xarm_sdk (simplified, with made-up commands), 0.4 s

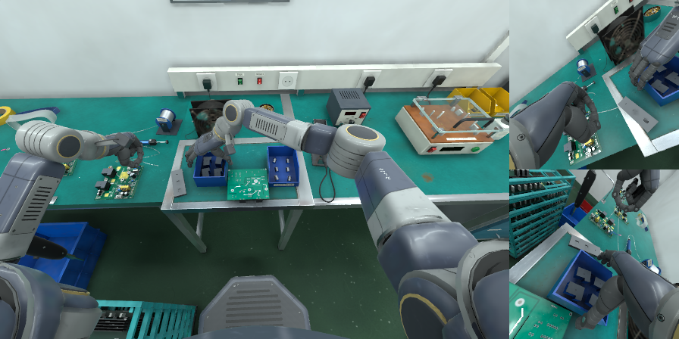R 531 135 51, 0 0 -100, 0 100 0, 96, tips 15 -22 117, 21 118 117, 4 116 120, -13 116 116, -28 111 97. L 487 327 133, 0 -9 -100, -100 -1 0, 0, tips 18 -40 107, 19 -50 108, 7 -45 64, -10 -42 57, -22 -41 52. Base. Head -2 54. Camera 106 -1 605, 58 -2 -81, -4 -100 0
right.set_servo_cartesian([530.7, 135.1, 51.1, -179.9, 0.1, -179.8])
right.set_gripper_position(850)
right.move_thumb(14.6, -22.3, 117.2)
right.move_index(21.0, 117.5, 117.1)
right.move_middle(3.9, 116.3, 119.6)
right.move_ring(-12.7, 116.5, 115.9)
right.move_little(-27.7, 111.4, 97.2)
left.set_servo_cartesian([486.7, 327.3, 133.3, 179.8, -4.9, -89.6])
left.set_gripper_position(0)
left.move_thumb(17.6, -40.0, 106.9)
left.move_index(19.3, -50.1, 108.0)
left.move_middle(6.8, -44.5, 64.1)
left.move_ring(-10.1, -42.0, 57.2)
left.move_little(-21.6, -40.8, 52.4)
base.move(0.0, 0.0, 0.0)
head.move(-2.3, 54.3)

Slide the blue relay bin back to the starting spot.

right.set_servo_cartesian([530.9, 135.2, 61.4, -179.9, 0.1, -179.8])
right.move_thumb(14.7, -22.8, 116.7)
right.move_index(21.1, 116.0, 118.2)
right.move_middle(4.0, 116.7, 119.9)
right.move_ring(-12.7, 116.5, 115.8)
right.move_little(-28.1, 113.6, 95.2)
left.set_servo_cartesian([486.8, 327.4, 133.2, 179.8, -4.8, -89.6])
left.set_gripper_position(2)
left.move_thumb(18.5, -45.0, 104.5)
left.move_index(19.9, -46.0, 105.4)
left.move_middle(6.8, -44.5, 64.5)
left.move_ring(-10.6, -41.5, 57.5)
left.move_little(-21.3, -40.7, 52.8)
base.move(-0.1, 0.0, 0.0)
